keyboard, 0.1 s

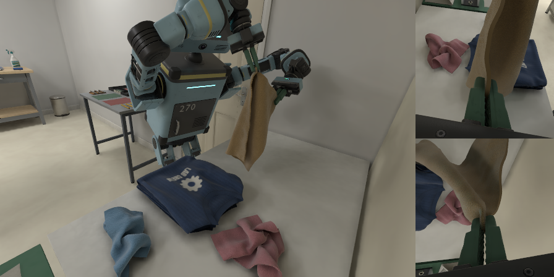R 162 58 698, 39 87 -30, 91 -41 -1, 5. L 278 188 771, -59 56 -58, -67 6 74, 3. Base. Camera 1353, 2 43 90, 100 -4 0

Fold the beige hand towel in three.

R> d1 f4 w4 k1 q3 j1 x5 L> d3 r3 w10 i1 q1 l2 x3
